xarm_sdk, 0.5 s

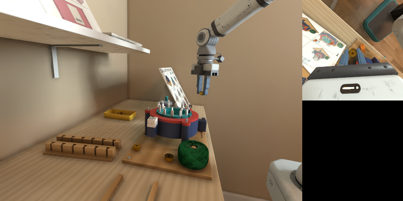R 408 -253 950, -1 0 -100, -78 62 1, 25. Base. Camera 362 482 1060, 36 -91 -22, -93 -37 3
arm.set_servo_cartesian([407.7, -253.0, 949.6, 179.6, -0.2, -128.6])
arm.set_gripper_position(190)
base.move(0.0, 0.0, 0.0)

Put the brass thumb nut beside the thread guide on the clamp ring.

arm.set_servo_cartesian([436.0, -194.0, 957.2, 179.7, 0.2, -69.0])
arm.set_gripper_position(2)
